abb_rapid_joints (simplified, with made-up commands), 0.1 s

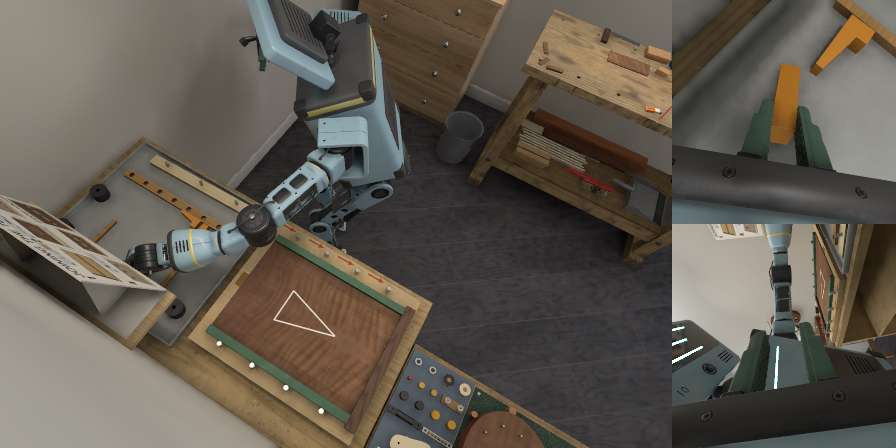R joints 26 50 8 134 134 -62 -143, 329 -177 233, 0 100 0, 0 0 -100, 31. L joints 106 53 -91 42 106 -42 -21, 707 576 41, 64 -4 -77, -6 -100 0, 21. Torso joints 419. Base. Camera 149 1025 1267, -8 -47 -88, -100 0 9
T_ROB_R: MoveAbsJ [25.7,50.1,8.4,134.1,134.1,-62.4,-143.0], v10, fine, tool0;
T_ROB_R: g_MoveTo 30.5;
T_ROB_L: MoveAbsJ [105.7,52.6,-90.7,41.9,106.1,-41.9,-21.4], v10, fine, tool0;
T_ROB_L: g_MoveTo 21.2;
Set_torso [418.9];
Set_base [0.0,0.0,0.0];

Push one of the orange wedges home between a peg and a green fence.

T_ROB_R: MoveAbsJ [25.6,50.0,8.5,134.2,134.1,-62.4,-143.0], v10, fine, tool0;
T_ROB_L: MoveAbsJ [107.2,53.8,-92.9,45.6,102.6,-40.9,-16.2], v150, fine, tool0;
T_ROB_L: g_MoveTo 0.4;
Set_base [-0.1,-0.2,0.0];
